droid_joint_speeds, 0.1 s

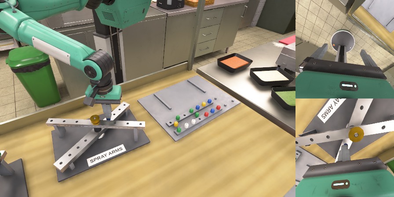R joints 42 90 -57 102 -93 75 -110, 447 -596 78, 0 1 -100, -85 -53 0, 0. L joints 111 24 -81 122 -65 94 -79, 372 24 352, 0 0 -100, 0 -100 0, 110. Torso joints 711. Base. Camera 823 -899 549, -42 64 -65, 83 56 1

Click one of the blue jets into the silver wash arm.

[0.14, -0.42, 0.15, -0.16, -0.20, 0.35, 0.17, 1.00, -0.01, -0.01, -0.01, -0.01, -0.01, 0.00, -0.01, 0.00, 0.002, 0.000, 0.000, 0.00]
